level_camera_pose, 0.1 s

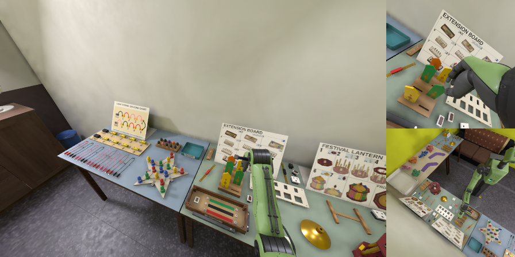R 278 580 452, -4 100 0, 37 1 93, 15, tips 15 31 125, 24 62 126, 6 62 125, -10 40 66. Base. Camera 1555, 0 58 82, 100 0 0
R570645363496600500537501593015t500500500i500500500m500500500r500500500 B500500500

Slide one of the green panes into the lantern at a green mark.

R568646364492600501540502591015
